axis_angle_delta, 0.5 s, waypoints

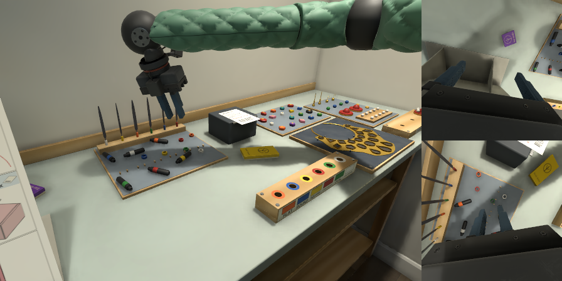R 851 -97 125, 0 -31 -95, -82 -54 17, 26. L 818 334 237, 0 0 -100, 0 -100 0, 110. Base. Camera 297 182 349, 73 -52 -45, -58 -81 -1

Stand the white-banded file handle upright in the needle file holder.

right position: 5.6 12.2 -6.9; rotation: -0.28 -0.38 -0.88 35.0
left position: 0.0 -0.1 0.0; rotation: 0.72 -0.70 -0.02 0.1
base: 0.0 0.0 0.0
